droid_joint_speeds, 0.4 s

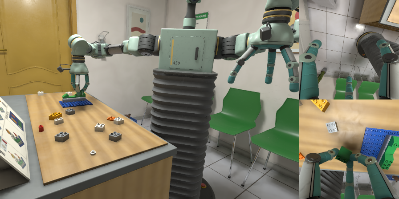R joints 110 112 -107 126 -133 116 -48, 222 -525 104, 1 1 -100, -91 -41 -1, 19, tips 0 -37 147, 6 5 144, -5 5 144. L joints 104 44 -87 102 -121 124 -73, 481 226 250, 0 0 -100, 0 -100 0, 142, tips 0 82 147, 71 -41 147, -71 -41 147. Torso joints 339. Base. Camera 1025 23 298, -95 -20 -23, -22 97 6

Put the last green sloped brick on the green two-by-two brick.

[-0.38, 0.58, 0.31, -0.22, 0.12, -0.18, -1.37, 0.97, 0.000, 0.000, 0.000, 0.000, 0.000, 0.000, 0.000, 0.000, 0.000, -0.01, 0.00, 0.00, 0.00, 0.00, -0.01, 0.00, 0.00, 0.000, 0.000, 0.000, 0.000, 0.000, 0.000, 0.000, 0.000, 0.000, 0.004, 0.000, 0.000, 0.000]
